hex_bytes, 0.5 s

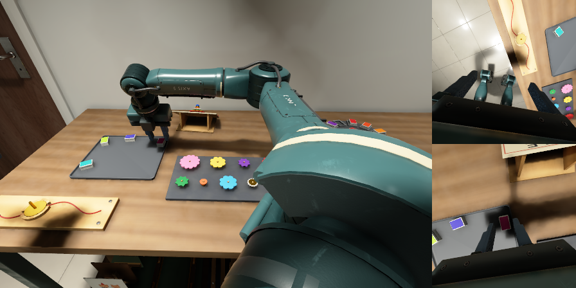R -184 356 517, 1 96 29, 100 0 -3, 38. L -352 172 164, 0 100 0, 59 0 81, 110. Base. Head -54 37. Camera 397, 0 60 80, 100 0 0

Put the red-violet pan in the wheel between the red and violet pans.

7E981C891800800800A70800800800800800800000800800800800800
